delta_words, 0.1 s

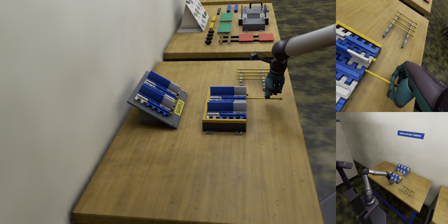R 358 728 1486, -23 93 -30, 20 35 92, 0, tips 17 36 106, 20 51 108, 6 43 67, -10 42 59, -22 40 54. Base. Camera 766, -3 45 89, 100 8 0

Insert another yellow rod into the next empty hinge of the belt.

R left 17 away 3t502510496i502490493m500500500r500500500l500500500
